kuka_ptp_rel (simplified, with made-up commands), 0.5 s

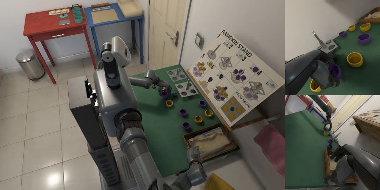R joints -25 107 -28 123 12 24 34, 377 -293 96, 21 18 -96, 39 89 25, 58, tips 17 10 124, 27 84 125, 6 84 124, -16 84 121. L joints -20 42 -19 129 14 -54 37, 438 242 43, 4 -14 -99, -100 4 -4, 45, tips 17 -18 124, 26 -79 125, 6 -79 125, -15 -74 121. Torso joints 720. Base. Camera 5 -607 1148, 18 62 -77, 95 -30 -1

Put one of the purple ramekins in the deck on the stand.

R: PTP_REL {A1 0.07, A2 -0.02, A3 -0.04, A4 -0.01, A5 -0.08, A6 -0.01, A7 0.09}
R: GRIP(58.0)
L: PTP_REL {A1 5.96, A2 3.31, A3 4.18, A4 -0.97, A5 8.79, A6 -3.77, A7 -1.47}
L: GRIP(30.6)
L: SET_thumb({thumb_x -0.7, thumb_y 5.6, thumb_z 1.3})
L: SET_index({index_x 0.0, index_y -2.8, index_z -0.2})
L: SET_middle({middle_x 0.0, middle_y -2.3, middle_z 1.0})
